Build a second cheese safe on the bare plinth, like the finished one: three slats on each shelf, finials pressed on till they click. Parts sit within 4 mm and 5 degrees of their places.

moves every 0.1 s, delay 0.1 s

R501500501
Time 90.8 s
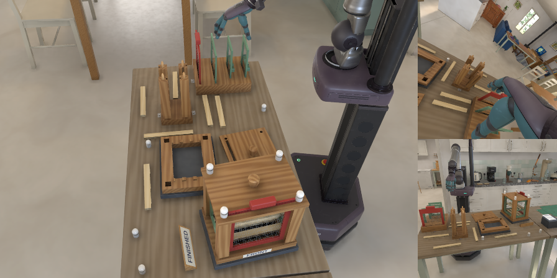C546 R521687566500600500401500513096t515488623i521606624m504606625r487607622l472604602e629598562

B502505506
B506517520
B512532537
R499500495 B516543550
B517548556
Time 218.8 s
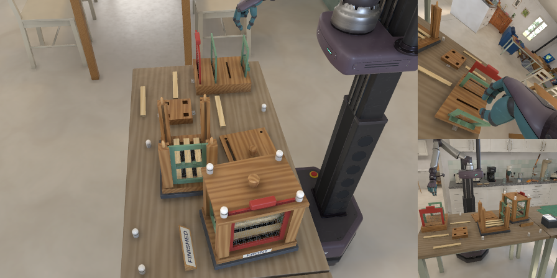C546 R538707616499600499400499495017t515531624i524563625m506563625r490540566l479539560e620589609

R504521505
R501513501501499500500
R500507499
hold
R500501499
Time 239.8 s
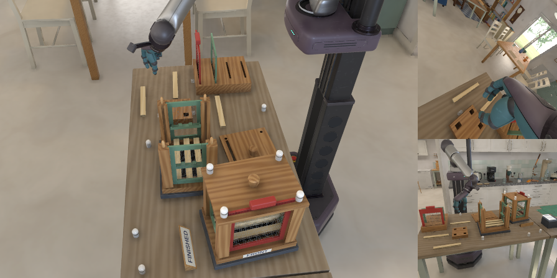C546 R443710547501600504445498583032t515524624i524570626m506570626r490540566l479539560e510601569

R488527521498477500500
R487527521498477500500
R488527522499476500500
R487527522499476500500
R487527521499477500500
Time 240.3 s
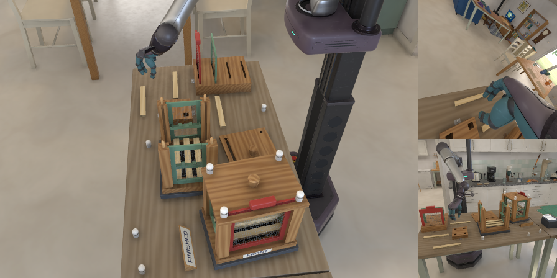C546 R438723556501600502419500558032t515524624i524570626m506570626r490540566l479539560e509606578

R487527522499477500500
R487527521499477501500
R488527522499476501500
R488527522499477501500
R487528521499477500500
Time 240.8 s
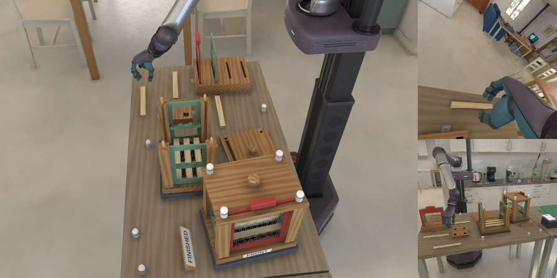C546 R432735565501600501403500526032t515524624i524570626m506570626r490540566l479539560e509616586

R487531521499477500500
R488537520499478500500
R489541518499480501500
R492537511499486501500
R495530505499492501500
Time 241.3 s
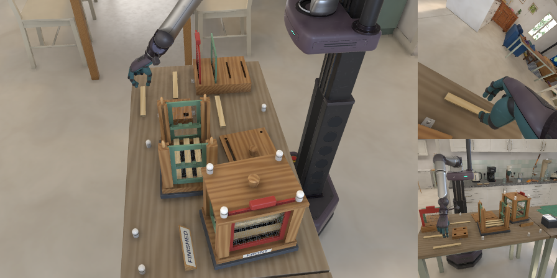C546 R426751574501600500400501494032t515524624i524570626m506570626r490540566l479539560e506630580

R498520501
R500513501500499501500
R501506501
R502504501e500506498
R501501500
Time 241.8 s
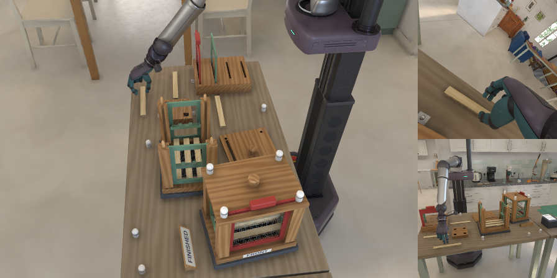C546 R425759575500600500401500489032t515524624i524570626m506570626r490540566l479539560e506637578

hold
hold
hold
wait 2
R503499499
hold
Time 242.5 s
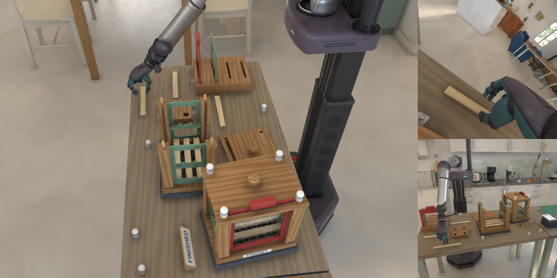C546 R425759575500600500401500489032t515524624i524570626m506570626r490540566l479539560e506637577

hold
hold
hold
R502509499
R502518499
R503525498
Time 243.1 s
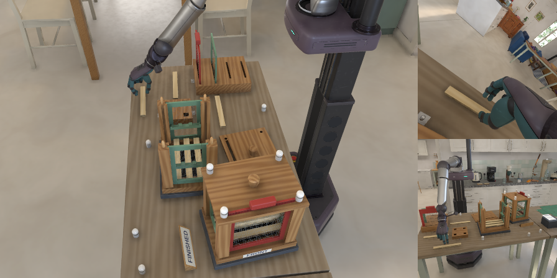C546 R425761574500600500401500489032t515524624i524570626m506570626r490540566l479539560e506640577

R502524499
R502519499
R501513500
R501506500
R501503501
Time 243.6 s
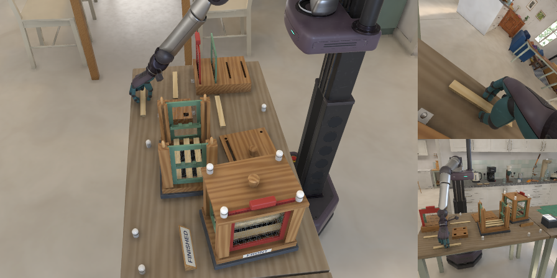C546 R425770574500600500401500489032t515524624i524570626m506570626r490540566l479539560e507649574

hold
hold
hold
Rt500506500i500494500m500494500
hold
Rt500506500i500494500m500494500
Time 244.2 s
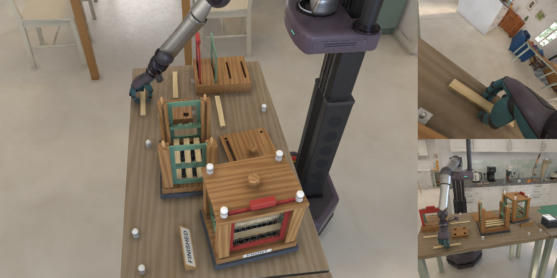C546 R425770574500600500401500489026t515526625i524567626m506567626r490540566l479539560e507650574

Rt500505500i500494500m500494500
Rt500499500i500494500m500494500
Rt501507498i499496499m500496498
Rt502522492i498492496m500492495r500500498l500501498
Rt504535485i498487494m499487492r500500497l501500497
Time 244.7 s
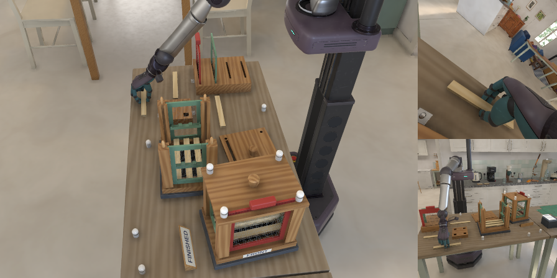C546 R425770574500600500401500489018t515528625i524561626m506562626r490540566l479539560e507650574

R502497500t504536483i498484493m499484492l501501497
R502489500t504534485i497482493r500500497l501501497
R502477500m500483492r500500497
R502461499l500500498
R503447497r500500497l500500498
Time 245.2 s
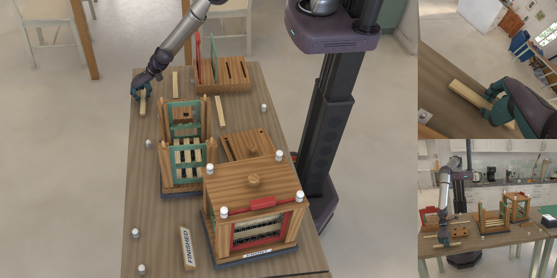C546 R425766574500600500401500489016t515531624i523562625m506562625r490540561l479540555e506642578

R506437494
R509433490r500501497l500501498
R513433486500500499500
R516434482
R519437476500500498500r499501498l500501498e509432463
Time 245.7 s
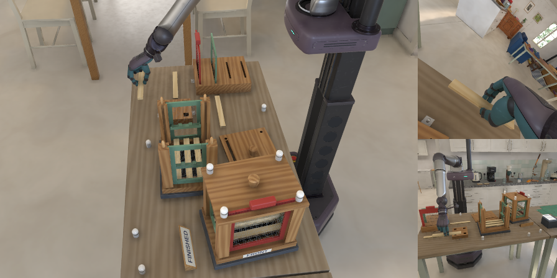C546 R427739571500600500401500489016t515531624i523562625m507562625r491541558l479541553e509614583

R522440472500500498500e511435450
R525444467500500498500e515439440
R528447463500500498500r500502499e520445437
R531453458500500497500e524452436
R534459455e528459434
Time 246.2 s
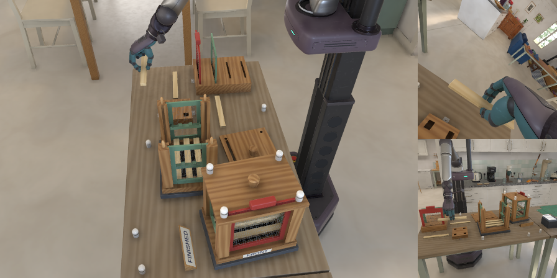C546 R436713557502600500401502489016t515531624i523562625m507562625r490542556l478542551e516588561

R536465452501501497500e531466433
R537470449501501497500e534473431
R538475447501500497500e537480432
R538480446500500497500
R539484446500500497500
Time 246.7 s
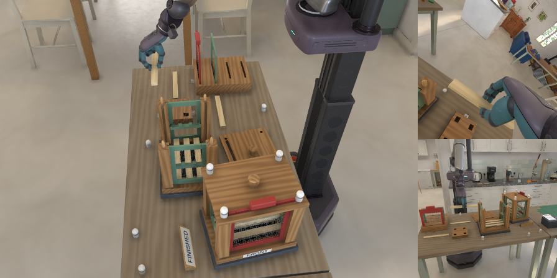C546 R451699534507600501401507489016t515531624i523562625m507562625r490543556l478542551e531575534

R539488445500500496500
R539491445500500496500
R539494444
R539497444501500497500
R539499444501500497500e553517446
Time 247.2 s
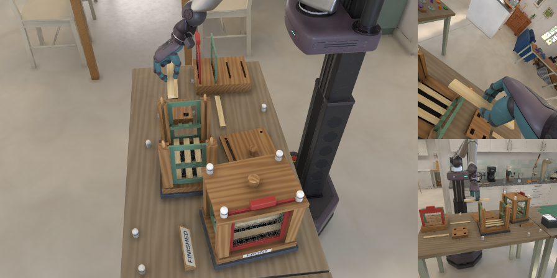C546 R468695509511599501401511490016t515531624i523562625m507562625r490543556l478542551e550575509

R539501444501500496500e554521450
R539503444500500497500e552523457
R536512449500501497500t503533485e543525465
R531520456e532527471
R521526471500500498500e515525480
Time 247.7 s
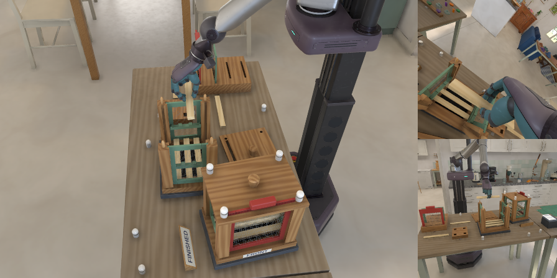C546 R484697485516599502402516490016t515531624i523562625m507562625r490543556l478542551e570585490

R512527485
R505521496
R502513500
R501506501
R501503501
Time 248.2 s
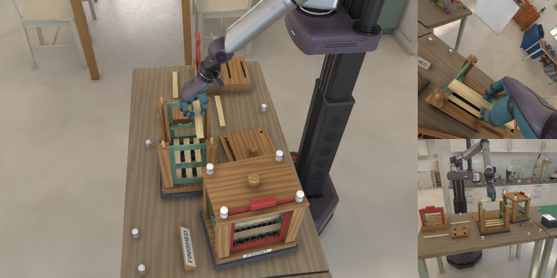C546 R488707479518598502402518490016t515531624i523562625m507562625r490543556l478542551e570590487

R501501501
hold
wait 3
R501499502
R500499502
hold
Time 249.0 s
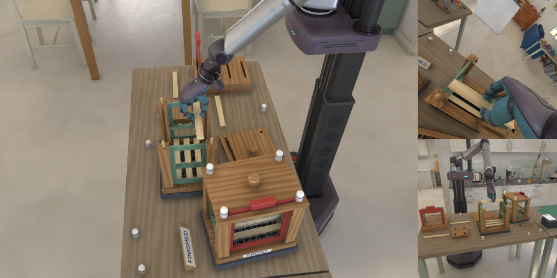C546 R488708479518598502402518490016t515531624i523562625m507562625r490543556l478542551e569591488

hold
R501499502
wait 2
R502506503
R503514504499500501500t502533485i499483494
R503526504
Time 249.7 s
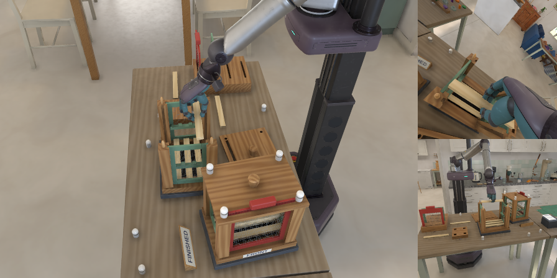C546 R488710480517598502402517490016t515531624i523562625m507562625r490543556l478542551e568591488

R501534503
R501543501499500500500
R501547501t505533485i497486495m498482491
R502543502
R501533502
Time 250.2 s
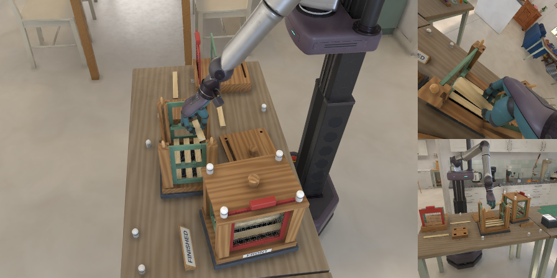C546 R488728480517598501402517490016t511532623i525561625m506563626r490543556l478542551e554598490

R501521501t508533485i496485494
R501512501
R502507501
R501504502
hold
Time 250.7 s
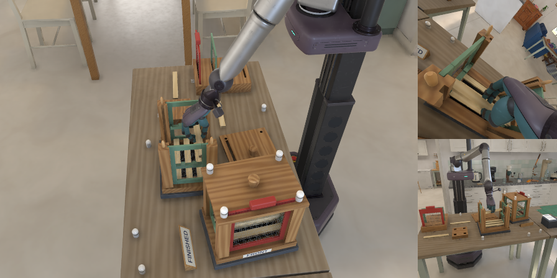C546 R488734480517599501402517490016t513531624i524562625m505562625r490543556l478542551e550602491

hold
hold
R503502500500500500500
R505505500501500500500
R505507500t508534485i497483493m500483492
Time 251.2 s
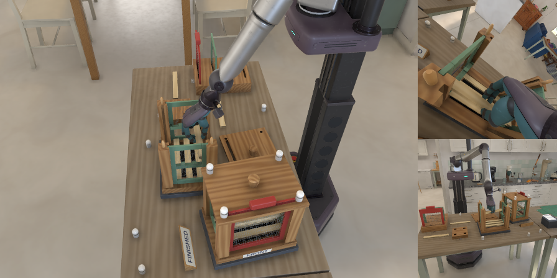C546 R489735480517599501402517489016t513531624i524562625m505562625r490543556l478542551e550603490

R504507501
R500505501
R498504501
R497503501
R498503501499501502500
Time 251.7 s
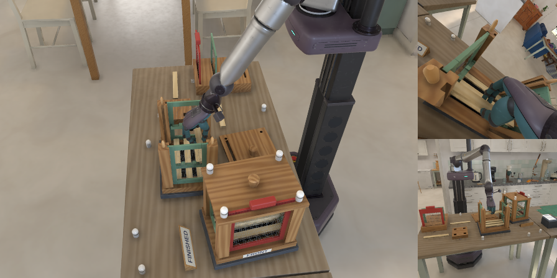C546 R488737480517599502402517490016t514531624i523562625m506562625r490543556l478542551e551605489

R500504502499501506500e476494517
R502504503499500510500e463490528
R504503503499500512500e465493527
R505503501499500511500e476499518
R505503500498500508500e487503509
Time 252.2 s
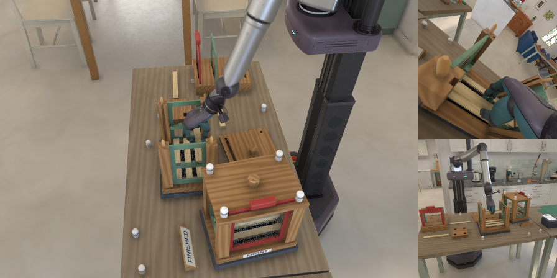C546 R488737480504600501401504490016t515531624i523561625m506562624r490543556l478542551e540602497

Re494504503
hold
hold
hold
R502499502500500498500
R502496502501500497500m500485493
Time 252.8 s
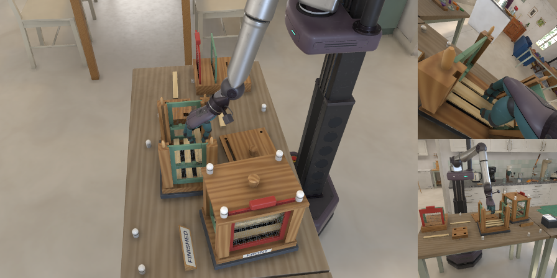C546 R488737479500600500401500490016t514531624i523561625m506562624r490543556l478542551e539602498

R502495502501500495500
R502494501501500494500
R501495502500501493500
R502496502500501493500
R502498503501501493500m498483493
